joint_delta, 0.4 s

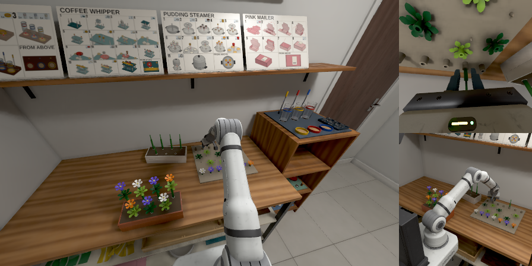R joints 11 56 74 32 28 -55, 813 -90 76, 47 16 -87, -32 95 0, 26. Torso joints 536. Base. Camera 11 131 765, 81 -18 -56, -21 -98 0

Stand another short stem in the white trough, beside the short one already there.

R498502498500494504500 B500500500
